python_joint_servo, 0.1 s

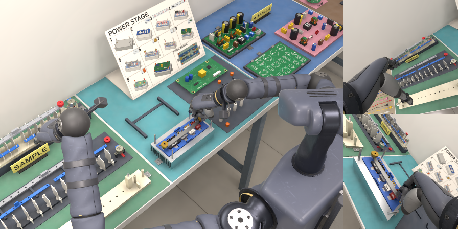R joints 63 45 -69 116 48 -63 38, 534 -94 79, 9 5 -99, 84 53 11, 0, tips 21 44 80, 17 47 124, 6 44 75, -10 40 67, -22 38 59. L joints 98 67 -59 94 74 -97 30, 539 423 352, 0 0 -100, -99 -17 0, 96, tips 15 12 123, 21 -106 124, 4 -106 125, -13 -107 122, -28 -104 102. Torso joints 629. Base. Camera -208 688 1333, 49 -44 -75, -65 -76 1
right.servo_j([1.093, 0.789, -1.201, 2.021, 0.839, -1.107, 0.658])
right.gripper.move(0.000)
right.move_thumb(0.021, 0.044, 0.080)
right.move_index(0.017, 0.047, 0.124)
right.move_middle(0.006, 0.044, 0.075)
right.move_ring(-0.010, 0.040, 0.067)
right.move_little(-0.022, 0.038, 0.059)
left.servo_j([1.710, 1.168, -1.033, 1.633, 1.291, -1.694, 0.530])
left.gripper.move(0.096)
left.move_thumb(0.015, 0.012, 0.123)
left.move_index(0.021, -0.106, 0.124)
left.move_middle(0.004, -0.106, 0.125)
left.move_ring(-0.013, -0.107, 0.122)
left.move_little(-0.028, -0.104, 0.102)
torso.move(0.629)
base.move(0.000, 0.000, 0.000)

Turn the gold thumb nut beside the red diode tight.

right.servo_j([1.110, 0.834, -1.212, 1.994, 0.886, -1.057, 0.610])
right.move_thumb(0.021, 0.045, 0.080)
left.servo_j([1.711, 1.167, -1.033, 1.636, 1.292, -1.695, 0.534])
